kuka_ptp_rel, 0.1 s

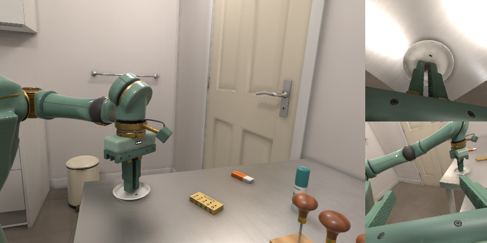R joints 34 61 31 138 -73 74 -36, 427 -211 208, 31 93 -18, 94 -33 -4, 110. L joints 111 5 -66 55 124 -135 -102, 691 57 21, 1 -1 -100, -33 -94 1, 9. Torso joints 84. Camera 941 -359 269, -30 94 -19, 95 31 4

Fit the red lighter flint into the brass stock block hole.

L: PTP_REL {A1 -0.16, A2 0.06, A3 0.03, A4 0.08, A5 -0.21, A6 0.14, A7 -0.12}
L: GRIP(9.0)
